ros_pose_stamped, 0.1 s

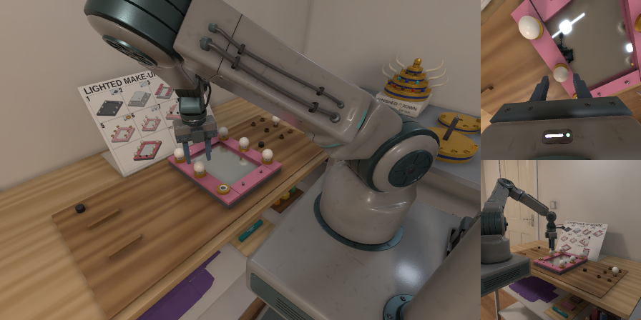R 501 24 102, 1 0 -100, -52 -85 -1, 48. Base. Camera 19 410 534, 52 -62 -59, -77 -64 0
pose: {position: {x: 0.5009, y: 0.0242, z: 0.1023}, orientation: {x: -0.963, y: 0.270, z: -0.002, w: 0.003}}
gripper: {position: 0.0484}
base: {forward: 0.0000, left: 0.0000, turn_left: 0.000}

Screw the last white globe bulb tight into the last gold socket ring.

pose: {position: {x: 0.5011, y: 0.0109, z: 0.1147}, orientation: {x: -0.984, y: 0.178, z: -0.002, w: 0.003}}
